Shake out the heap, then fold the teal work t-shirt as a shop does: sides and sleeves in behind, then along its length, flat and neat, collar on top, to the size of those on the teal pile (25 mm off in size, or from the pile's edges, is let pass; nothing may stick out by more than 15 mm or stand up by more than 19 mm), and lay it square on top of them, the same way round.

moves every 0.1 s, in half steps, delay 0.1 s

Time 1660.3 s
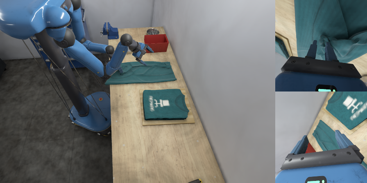C554 R521691454565574515455553428091e442716440 L465769496538590480475531592030e373727545

L487462506
L488462508501500502495
L493470521507496505500
L497476535511490508490
L500478540513486509500
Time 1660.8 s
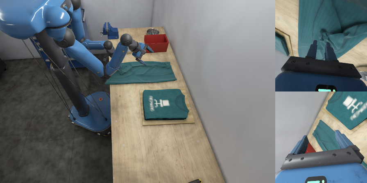C554 R521691454565574515456553428091e442716440 L462760500536592484471527592023e373727546

L500478540513486509495
L498480541514486511500
L498478541514486511495
L497478539513486509500
L498480537513488509500
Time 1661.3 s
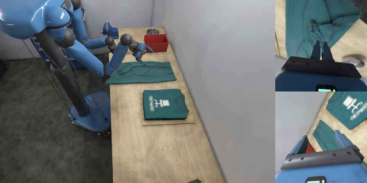C554 R521691454565574515455553428091e442716440 L462754511528596500457512590013e377727543

L498488523509494505500
L499496507
hold
hold
L502510499502494499500
L505520497504488498500
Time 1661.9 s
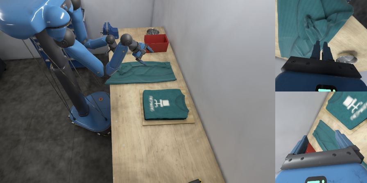C554 R521691454565574515455553428091e442716440 L461752515525597506453507588013e380728541

L507532496503482496500
L507542496504476494500
L504546498505474493500
L502544499504476494500
L500546500502484495500
